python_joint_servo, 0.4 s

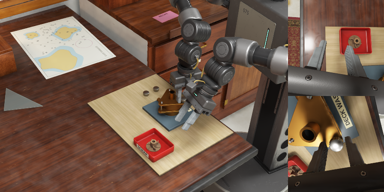R joints 115 -9 -113 93 -62 23 106, 464 50 99, 0 0 -100, -100 6 0, 35. L joints 118 37 -110 117 -69 -15 -14, 591 246 181, 56 -2 -83, -3 -100 0, 37. Torso joints 618. Base. Camera 1146 1081 1065, -35 -71 -62, -90 44 1
right.servo_j([2.002, -0.156, -1.965, 1.624, -1.085, 0.401, 1.855])
right.gripper.move(0.035)
left.servo_j([2.062, 0.650, -1.927, 2.043, -1.212, -0.260, -0.239])
left.gripper.move(0.037)
torso.move(0.618)
base.move(0.000, 0.000, 0.000)

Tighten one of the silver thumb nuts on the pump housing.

right.servo_j([2.086, -0.190, -2.084, 1.649, -0.919, 0.460, 0.965])
